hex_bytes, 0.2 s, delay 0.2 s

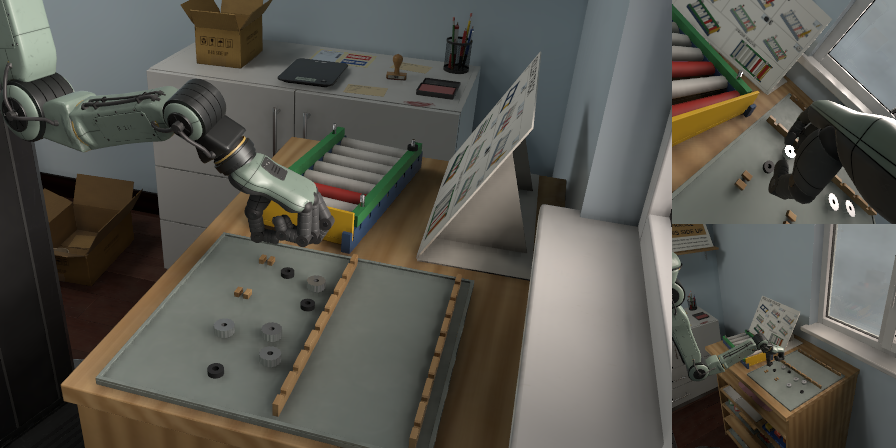R -49 604 989, 5 100 0, 99 -5 -12, 17, tips 22 31 129, 23 81 131, 8 52 90, -14 48 79. Base. Camera 668, 2 49 87, 100 -4 0

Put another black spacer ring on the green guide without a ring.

7FA7F9849800800800D9F800800800800800800800800800800800800800800800
